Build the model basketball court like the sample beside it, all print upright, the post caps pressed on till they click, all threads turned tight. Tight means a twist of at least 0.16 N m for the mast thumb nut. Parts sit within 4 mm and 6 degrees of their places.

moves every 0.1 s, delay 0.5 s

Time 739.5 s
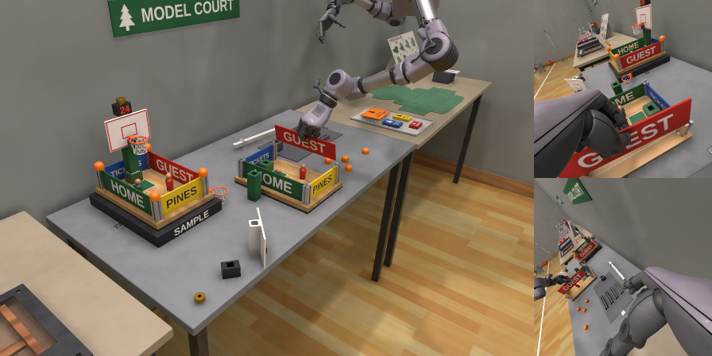C529 R577586764533548419410543489096t515488623i526605624m505606625r484606622l460602603e664572808 L533646588483595527566490574000t515458622i521445624m505445624r488457556l472461551e630568568

L500503501499497502500
L500505500
L500508500
L500508500
L500507500
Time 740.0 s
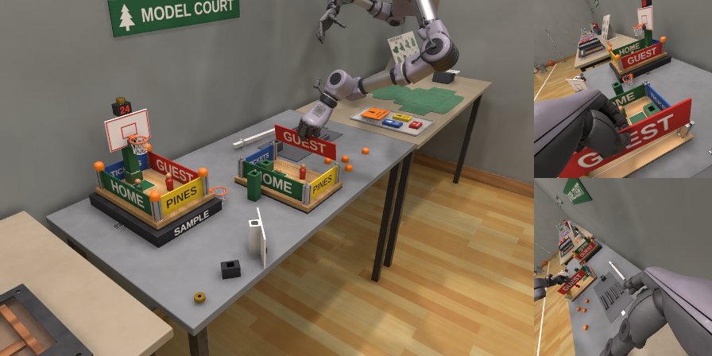C529 R577586764533548419410543489096t515488623i526605624m505606625r484606622l460602603e664572808 L533646588481595526565492575000t515458622i521445624m505445624r488457556l472461551e631569569

L499505499
L498502498
L497500497
L498500497
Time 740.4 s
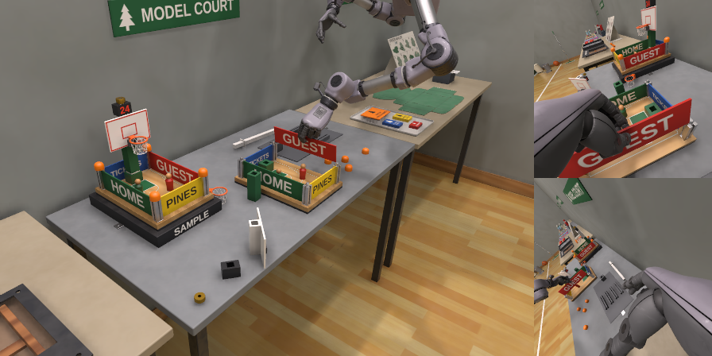C529 R578586764533548419410543489096t515488623i526605624m505606625r484606622l460602603e664572808 L533648588479594525563494577000t515458622i521445624m505445624r488457556l472461551e633573573

L500500500498500501500
L503501504496500503500
L505503506495500505500
L505505505494500505500
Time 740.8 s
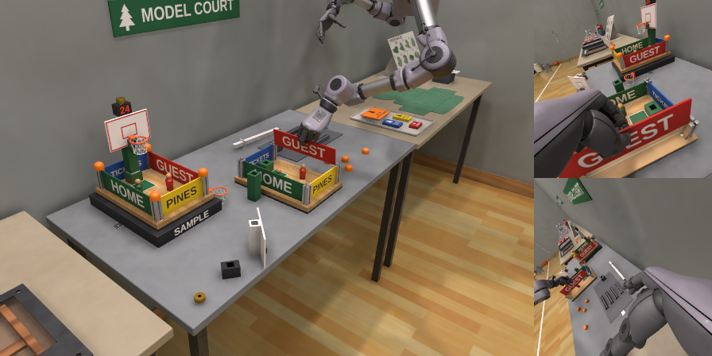C529 R577586764533548419410543489096t515488623i526605624m505606625r484606622l460602603e664572808 L532651588479594525563494577000t515458622i521445624m505445624r488457556l472461551e633575574

L502504502496500503500
L500502501
hold
hold
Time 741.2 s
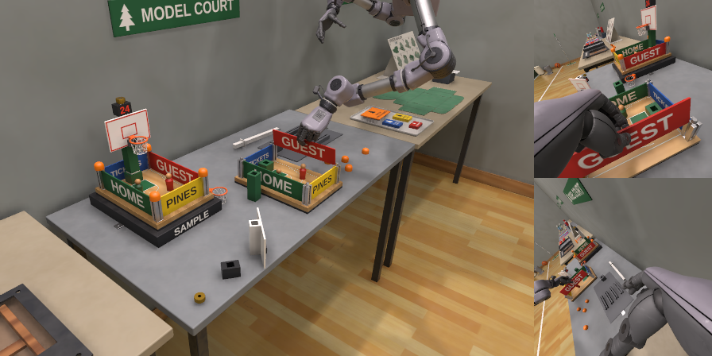C529 R577586764533548419410543489096t515488623i526605624m505606625r484606622l460602603e664572808 L532651588477595523563497577000t515458622i521445625m505445624r488457556l472461551e634576576

hold
L501504501498500502500
L502510502497500503500
L503519503497500503500
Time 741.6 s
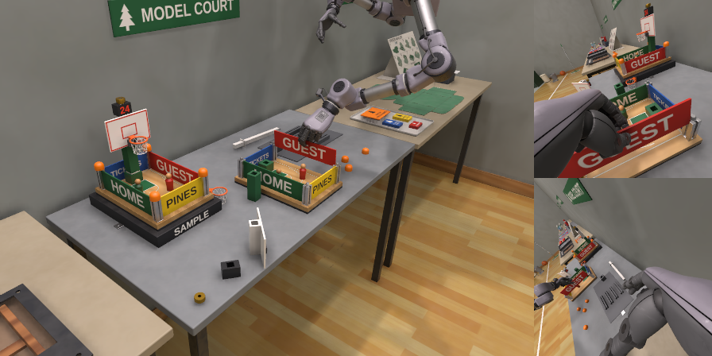C529 R577586764533548419410543489096t515488623i526605624m505606625r484606622l460602603e664572808 L533652589473595517563504577000t515458622i521445625m505445624r488457556l472461551e637580581

L501526502497500503500
L501527502
L501524502
L500517500
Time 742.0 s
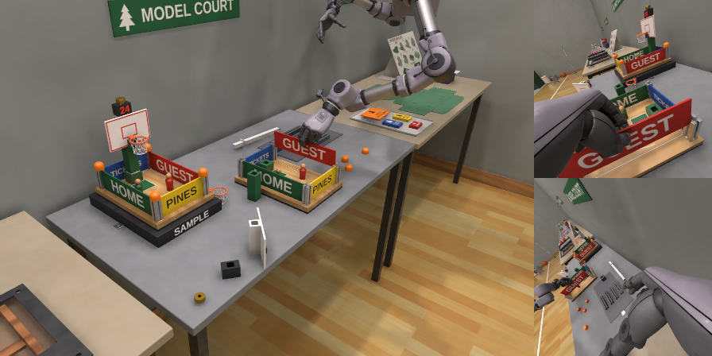C529 R577586764533548419410543489096t515488623i526605624m505606625r484606622l460602603e664572808 L533653589471595515563507577000t515458622i521445624m505445624r488457556l472461551e637581582

L500510499
L500504499
Lt503483493m500509495l500499499
hold
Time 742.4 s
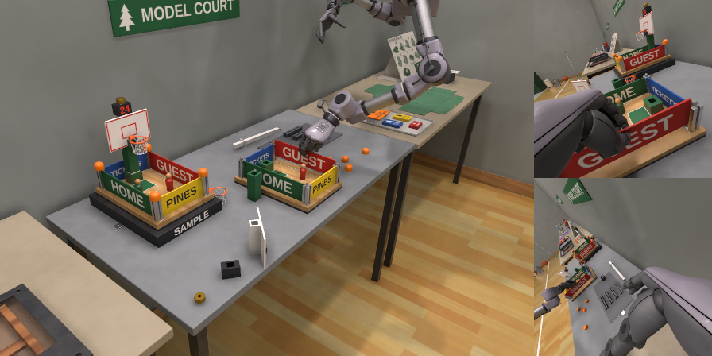C529 R578586764533548419410543489096t515488623i526605624m505606625r484606622l460602603e664572808 L534664590468594512563511577000t515458622i521445624m505445624r488457556l472461551e638587591

hold
Lt501491497i499506498m500505498
L500500500t499500500i500499500m500500501l500501501
L500499500m500499500
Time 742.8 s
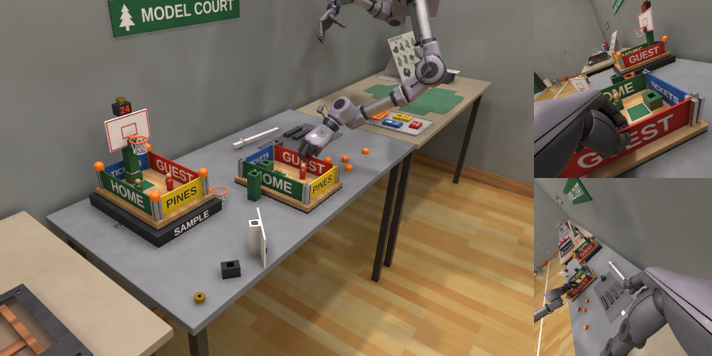C529 R577586764533548419410543489096t515488623i526605624m505606625r484606622l460602603e664572808 L534667590468594512563511577000t515458622i521445624m505445624r488457556l472461551e637589594

Lt500501500i500499500
L500500500m500499499
L500499500t500501500i500499500m500499500
L500493500t500503500i500496500m500496500
L501484501t500501499i500498500m500499500
L504470503499500499500t500505500i500496500m500496500r500501502l500500501
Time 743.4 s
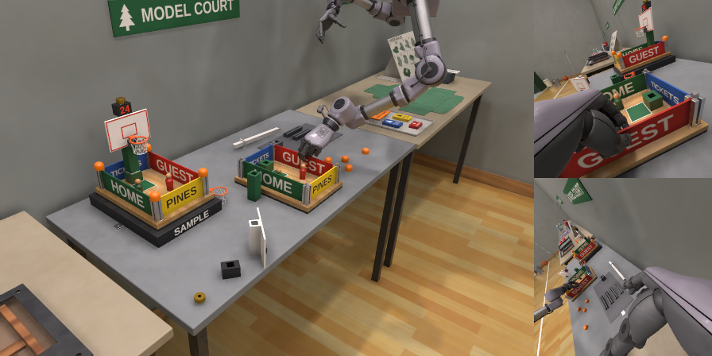C529 R577586764533548419410543489096t515488623i526605624m505606625r484606622l460602603e664572808 L534667590468594513563511577001t515460623i521443625m505444625r488457556l472460551e637589593

L509463509499500497500t500509501i501493500m500493501r500501505l500501504
L519476520497500493500t500513502i501489501m500489501r500501505l500501505
L529494532496499490500t500515502i501488501m500487501r500501505l500501505
L534509539496499488500t500513500i501489500m500488500r500501505l500501504
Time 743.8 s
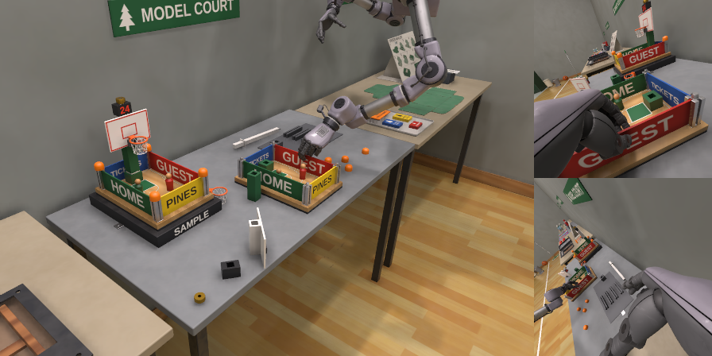C529 R577586764533548419410543489096t515488623i526605624m505606625r484606622l460602603e664572808 L534666590468594513563511577004t515461623i521442625m505442624r488457556l472461551e638589593

L534515538495500488500t500509500r500501504l500501503
L532517535495500488500r500501503
L531519533496500489500r500501502l500500501
L525524527497500491500
